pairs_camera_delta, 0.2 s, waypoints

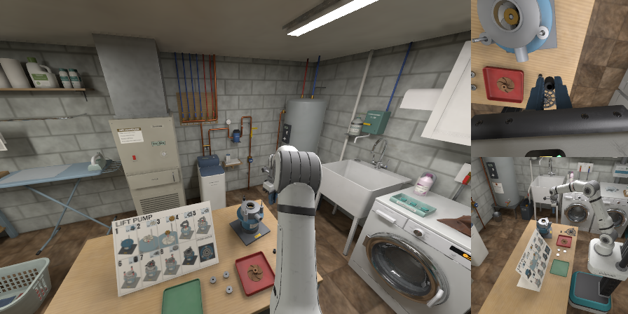R 192 229 817, 0 92 39, 85 -21 49, 15. Base. Camera 780, 0 -92 -39

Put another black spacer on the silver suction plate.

position x=-31 y=-17 z=+37 rotation rx=+0.1 ry=-0.1 rz=+0.1 grip=-15 | base forward=+0 left=+0 turn_left=+0.0
